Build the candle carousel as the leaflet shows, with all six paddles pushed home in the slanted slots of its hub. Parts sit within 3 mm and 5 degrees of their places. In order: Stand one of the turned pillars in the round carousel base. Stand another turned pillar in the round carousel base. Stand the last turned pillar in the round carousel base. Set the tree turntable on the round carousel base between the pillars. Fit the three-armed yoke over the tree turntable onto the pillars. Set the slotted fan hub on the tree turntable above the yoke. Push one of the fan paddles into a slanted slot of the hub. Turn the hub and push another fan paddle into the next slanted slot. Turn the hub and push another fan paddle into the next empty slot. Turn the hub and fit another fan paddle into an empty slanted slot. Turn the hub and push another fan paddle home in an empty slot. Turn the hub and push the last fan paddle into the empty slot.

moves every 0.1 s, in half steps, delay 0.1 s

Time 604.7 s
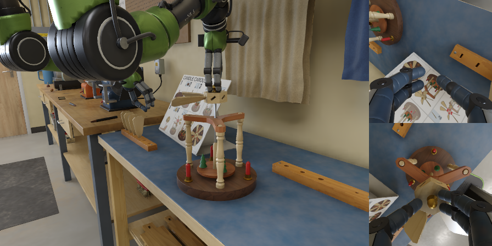C514 R517517434500600500472499404024t500479645i512520647m488520647e465492352 L457543505549586484437547561017t500518645i512484646m488483646e390491434

L457514553539514518500
L457514553539514520500
L456514551539516520500
L458518551539516518500
L463526545535514517500
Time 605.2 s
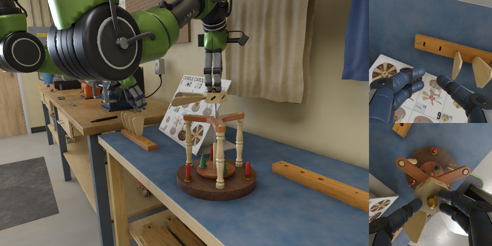C514 R517517434500600500472499404024t500479645i512520647m488520647e465492352 L447546518534594506441516579017t500518645i512483646m488483646e388491431

L472534539528510514500
L484542530521508510500
L497546523
L507548515
L510542510
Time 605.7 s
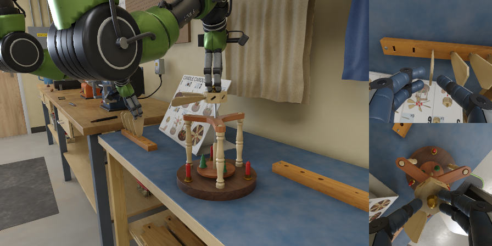C514 R517517434500600500472500404024t500479645i512520647m488520647e465492352 L443556527527594520447498585017t500518645i512484646m488483646e387492431

L509534504502500502500
L505520503
hold
L500502498
hold
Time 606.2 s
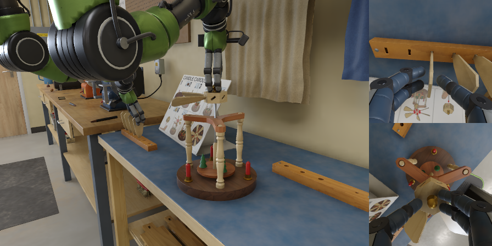C514 R517517434500600500472499404024t500479645i512520647m488520647e465492352 L444562528527594520447497585017t500518645i512483646m488483646e389491433

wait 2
Rt500505500i500495500m500495500 Lt500495500i500504500m500504500
hold
Ri500495500m500495500 Li500504500m500505500
Rt500505500i500495500m500495500 Lt500495500i500504500m500505500
Rt500505500i500495500m500495500 Lt500495500i500504500m500505500
